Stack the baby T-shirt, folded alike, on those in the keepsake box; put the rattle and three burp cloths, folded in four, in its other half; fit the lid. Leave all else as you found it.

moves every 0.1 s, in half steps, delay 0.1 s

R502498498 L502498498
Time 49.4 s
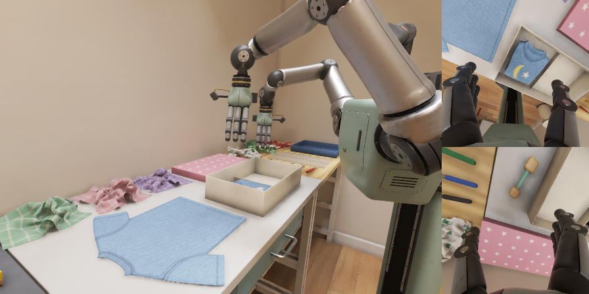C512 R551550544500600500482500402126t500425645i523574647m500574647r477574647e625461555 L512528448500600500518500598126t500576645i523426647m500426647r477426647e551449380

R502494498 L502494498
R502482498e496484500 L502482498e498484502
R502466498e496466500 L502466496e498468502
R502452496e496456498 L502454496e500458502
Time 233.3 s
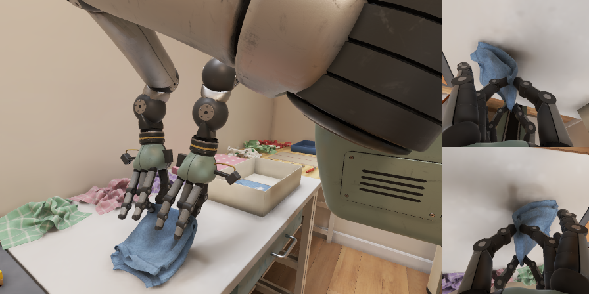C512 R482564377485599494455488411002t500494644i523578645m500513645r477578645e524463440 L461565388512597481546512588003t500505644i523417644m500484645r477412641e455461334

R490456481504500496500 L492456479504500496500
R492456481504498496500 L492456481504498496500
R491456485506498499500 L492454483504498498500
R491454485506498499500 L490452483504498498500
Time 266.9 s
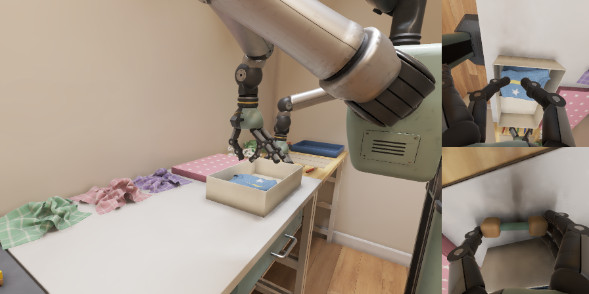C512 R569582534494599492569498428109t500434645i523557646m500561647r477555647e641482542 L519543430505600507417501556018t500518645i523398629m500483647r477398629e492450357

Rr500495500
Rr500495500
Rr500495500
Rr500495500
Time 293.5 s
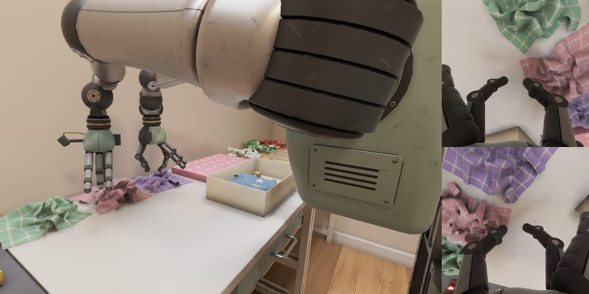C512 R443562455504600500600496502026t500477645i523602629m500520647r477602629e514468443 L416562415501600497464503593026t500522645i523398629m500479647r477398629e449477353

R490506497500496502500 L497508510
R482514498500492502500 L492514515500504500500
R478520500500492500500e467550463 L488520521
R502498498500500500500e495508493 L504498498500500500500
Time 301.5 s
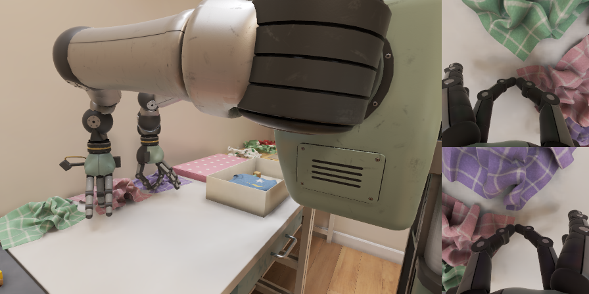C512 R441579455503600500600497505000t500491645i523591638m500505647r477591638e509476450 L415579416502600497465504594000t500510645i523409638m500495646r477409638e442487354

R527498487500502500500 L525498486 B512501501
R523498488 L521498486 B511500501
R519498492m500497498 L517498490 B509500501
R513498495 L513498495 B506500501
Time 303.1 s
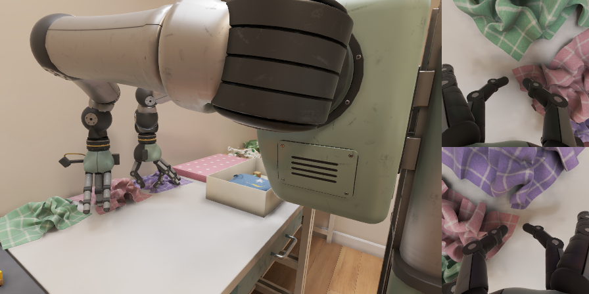C512 R438577455502600500600498509028t500477644i523602630m500522647r477601630e507475456 L413577419501600497468503595026t500523645i523399630m500479646r477399630e436483354

R488498497500492500500t500499500 L493496511502502500500r500499499e516496524
R488500497500492500500 L495500510502504500500
R490502499500492500500t500501500m500499499 L495502508502504500500t500499500m500501500
R490502499500494500500 L495504508500504500500
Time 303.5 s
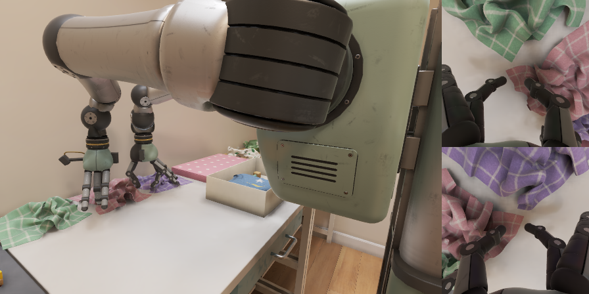C512 R435577455503600500599497515032t500474645i523603629m500524647r477602629e504476453 L411577422501600498470502595031t500525645i523397629m500477646r477398629e439482358

R490504499502494500500m500499500 L497504506500504502500
R494504497 L500504504
R498502498500498500500 L500504500
L502500498500500500500
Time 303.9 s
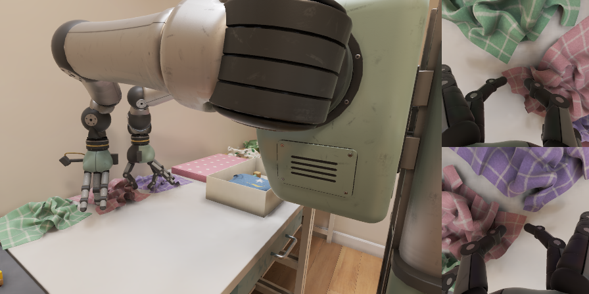C512 R433579455503600501598497518030t500475645i523603629m500523647r477602629e502478450 L410579423500600498472502596029t500524645i523397629m500478646r477398629e440483360

R502500498 L502498498
L502498498
hold
hold
hold
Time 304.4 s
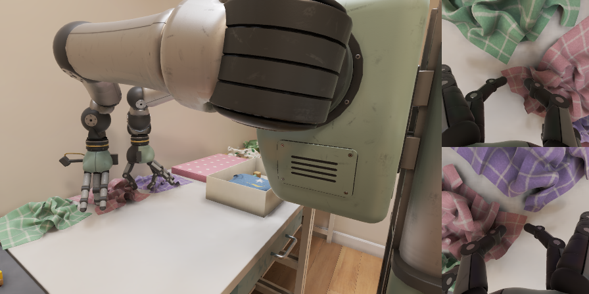C512 R433579455503600500598497519030t500475645i523603629m500523647r477602629e502478450 L410579423501600498472502596029t500524645i523397629m500478646r477398629e441484361

R502500500t500502501m500499500 L502502498e501518506
R500504500t500503499i500499501m500494498r500499501 L502506498t500497499i500501501m500506498r500501502e503522508
R500508500t500501500i500499500m500499500r500501500 L504510496t500499500i500500499m500501500r500499500e507524509
R498510500 L502510498t500497499i500501500m500504499r500501501
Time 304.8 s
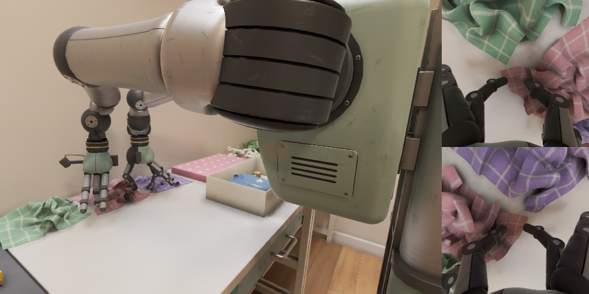C512 R432580455503600500598497519025t500477644i523603629m500520646r477602629e501479450 L410580423501600498472502596025t500523644i523397629m500480645r477398629e440486361

R498512500i500501499 L502514498t500500501i500499499m500498501r500501500
R498510500 L504514498t500501501i500498498r500499499
R500508500 L504510496r500497498
R500506498500498502500 L502506496i500496496r500497498
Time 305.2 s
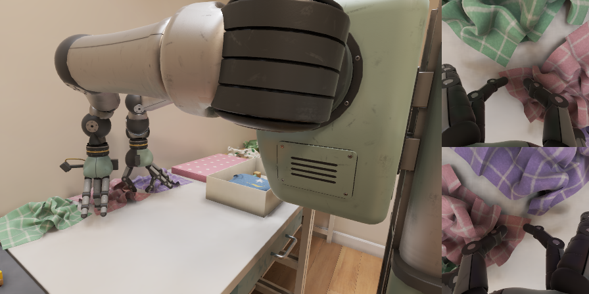C512 R431582455503600500598497519027t500477645i523603628m500521647r477602630e500481448 L410583423501600498472503596026t500523645i523400632m500480646r477400632e440489361

Li500496496r500498498
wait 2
Lr500498498
hold
R504502500 L502502498
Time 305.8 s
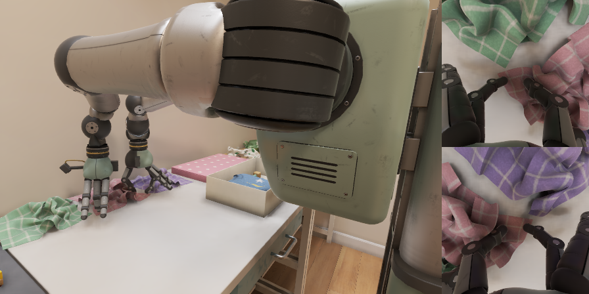C512 R431583455502600500598498519027t500477645i523603629m500521647r477601630e500482448 L410584423501600498472502596027t500523645i523400632m500479646r477399631e440489361

R504504500 L502504498r500497497
R504506498 L504504498
R502504498 L502504496
R504506498 L502506496
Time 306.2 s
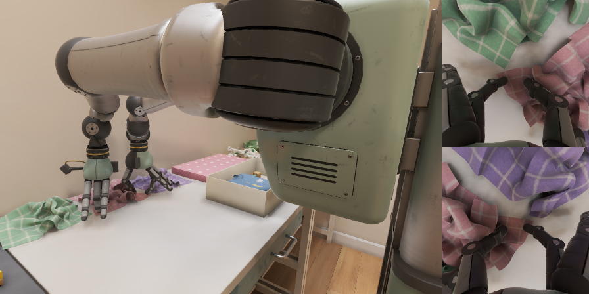C512 R431584456502600500598498519027t500477644i523603629m500521647r477601630e500483449 L410585423500600498472502596026t500523645i523400632m500479646r477399631e441490361

hold
hold
R504506498 L502506496
Rt500499501
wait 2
Rt500502501m500496500r500501499 Lt500497500i500497497m500503500r500498498
Rt500504501m500495500 Lt500496500m500504500
Rm500495500 Lt500496500m500504500
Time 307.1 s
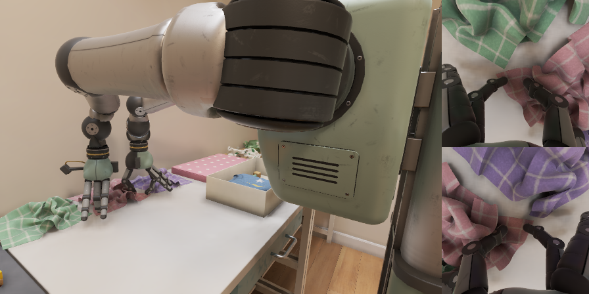C512 R431584456502600500598498519025t500478644i523603629m500521647r477601630e500483449 L410585424500600498472502596025t500522645i523401632m500479646r477400631e440490361

Rt500505500m500495500 Lt500496500m500504500
R506506499t500505500m500495500 L504506496t500496500m500504500
Rt500504500m500495500 Lm500504500
Rt500504500m500495500 Lt500497501m500504500
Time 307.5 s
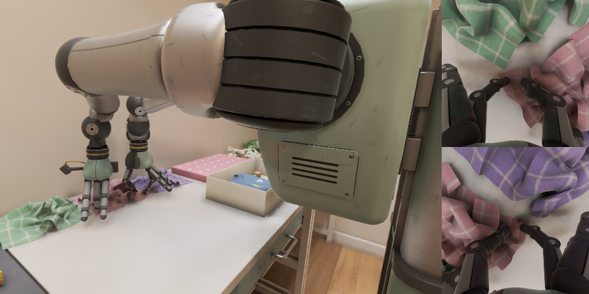C512 R431584455501600500598499519014t500483645i523603629m500514647r477601631e500483449 L410585424500600498472502596016t500517644i523401632m500484646r477400632e441490361

Rt500504501m500495500 Lt500497501m500504500
Rm500495500 Lt500497501m500504500
Rt500504501m500495500 Lt500497500m500505500
Rt500504500m500495500 Lt500496500m500505500
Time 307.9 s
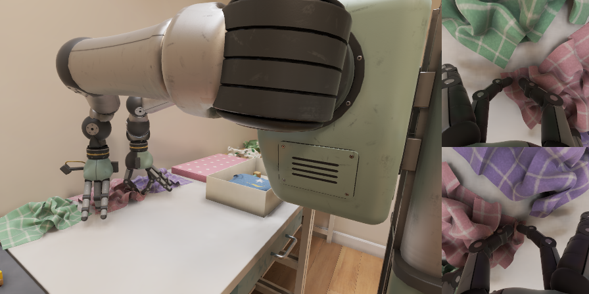C512 R431584455502600500598498519003t500488645i523603629m500509647r477601631e500483449 L410585424500600498472502596007t500514644i523401632m500489646r477400632e441490361

Rt500505500m500494500 Lm500505500
Rt500501500m500497499 Lt500497501m500505500
R504506498t500507497i500497502m500489495r500501499 Lt500497501m500505500
Rt500513494i500494505m500480490r500498502 L502508496t500496501m500505500
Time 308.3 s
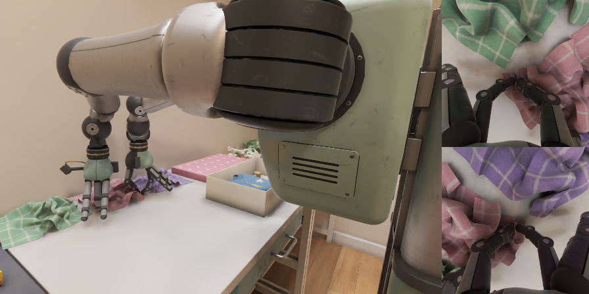C512 R431584455502600500598498519001t500489646i523603629m500507648r477601631e500483448 L410585423500600498472502596000t500511644i523401632m500493647r477400632e441490361

Rt500517492i500494505m500475486r500494505 L502508496t500496498i500497497m500507497
Ri500494505r500493506 L502508496t500490495i500499499m500517492r500501500
Ri500494505r500493505 L502506496t500485492i500502502m500525486r500504503
Ri500493505r500494504 Lt500484492i500505504m500525486r500506504
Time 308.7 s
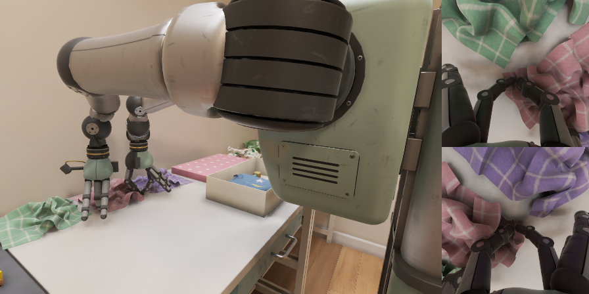C512 R431584455502600500598498519000t500490645i523597634m500507647r477596635e500483448 L410585424500600498472502596000t500510645i523402633m500494647r477401632e441490361

Ri500493504 Li500506504r500504503
Ri500493504 L502506496i500506504r500502502
Ri500493504r500502498 Li500505503r500501500
Ri500493504 Li500507504
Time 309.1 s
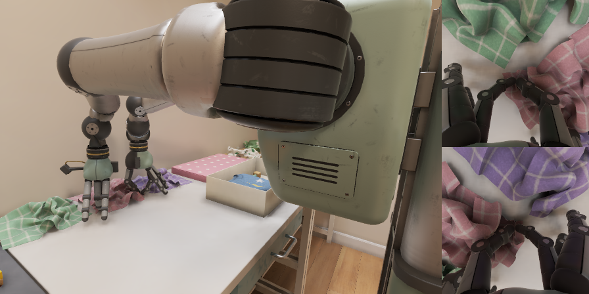C512 R431584455502600500598498519000t500490645i523588640m500507647r477586642e500483448 L410585423500600498472502596000t500510645i523409638m500494647r477410640e441490362

Ri500493504 Li500507504r500502501
Ri500494503 Li500506504r500506503
Lt500487494i500505503m500521488r500507504
Ri500497501 Lm500521488
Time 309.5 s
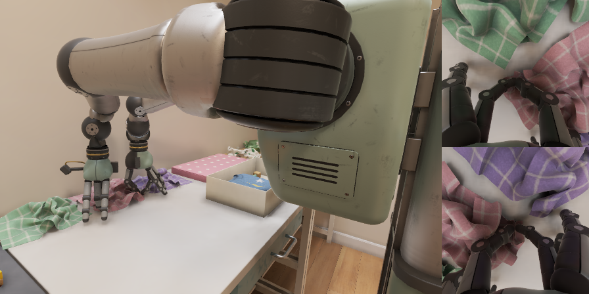C512 R431584455502600500598498519000t500490645i523580644m500507647r477584643e500483448 L410585423500600498472502596000t500507643i523416642m500497646r477413641e441490361

L504506496i500501500r500505502
hold
Li500501500r500503501
Li500502501r500502501
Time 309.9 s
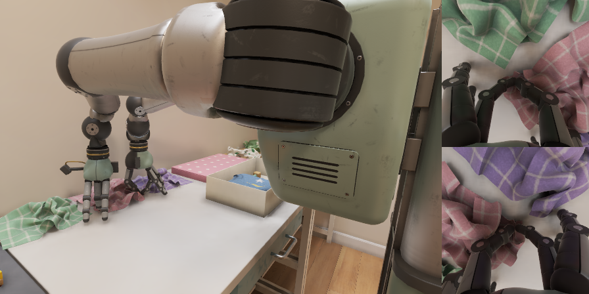C512 R431584455502600500598498519000t500490645i523577645m500507647r477584643e500483448 L410585423500600498472502596000t500507644i523420644m500496646r477421645e441490361

R504506498 Li500503501
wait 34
L502502496
L502498496
L502490498
L502480498
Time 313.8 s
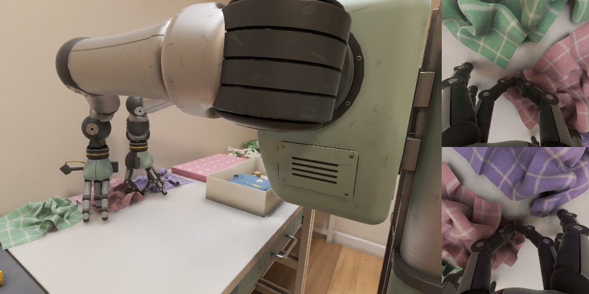C512 R431584455502600500598498519000t500490645i523577645m500507647r477584643e500483448 L410585423501600498472502596000t500508644i523422645m500496646r477422645e441490361

L502474498e504480504
L502472498e506474505
L502474498
L502478498
